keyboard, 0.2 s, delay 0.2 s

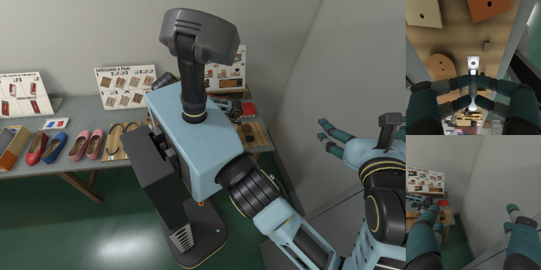R 332 298 251, 39 29 87, 90 -34 -29, 112, tips 19 -66 131, 19 66 131, -19 66 131, -19 -66 131. L 111 899 727, -33 94 -4, 12 0 -99, 3, tips 19 10 109, 19 -10 109, -19 -10 109, -19 10 109. Base. Camera 975, 0 78 62, 100 0 0

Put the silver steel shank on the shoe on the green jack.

L> a3 r29 w36 l1 x3
